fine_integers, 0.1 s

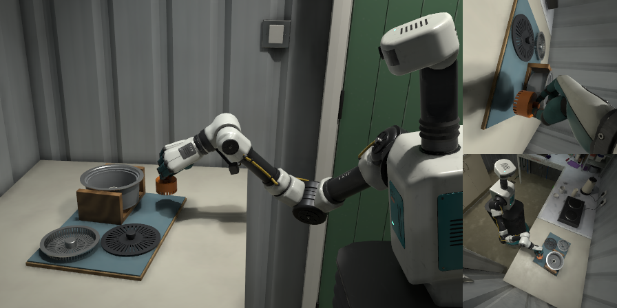R 621 -402 111, 52 -49 -70, 69 72 0, 4, tips 15 31 124, 16 58 126, 6 44 68, -10 40 60, -21 40 55. Camera 418 806 669, 2 -93 -37, -100 -3 3
62073,-40248,11052,8803,22013,-3718,432,1509,3133,12403,1592,5762,12550,635,4369,6822,-972,4042,6019,-2103,3996,5473

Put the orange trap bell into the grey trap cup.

64046,-40028,16116,8703,22056,-3671,0,1529,3539,12304,1656,5324,12434,633,4364,6603,-974,4148,5862,-2094,3987,5400
